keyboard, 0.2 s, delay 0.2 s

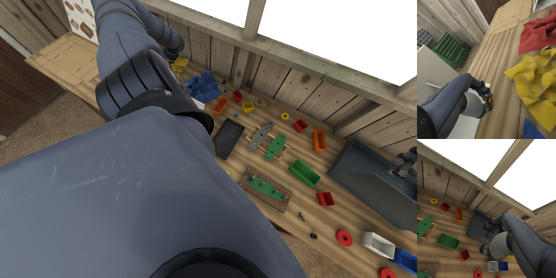R 444 358 85, 0 100 0, 79 0 61, 20, tips 15 29 125, 24 64 125, 6 65 125, -10 40 66, -22 39 59. L -242 633 638, 0 100 0, 98 0 19, 8, tips 15 -36 125, 24 -58 125, 6 -59 126, -10 -41 57, -21 -40 52. Base. Head 62 66. Camera 1588, 0 91 41, 100 0 0

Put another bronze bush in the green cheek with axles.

L> a1 r1 q1 x8 ring -1 -1 -1
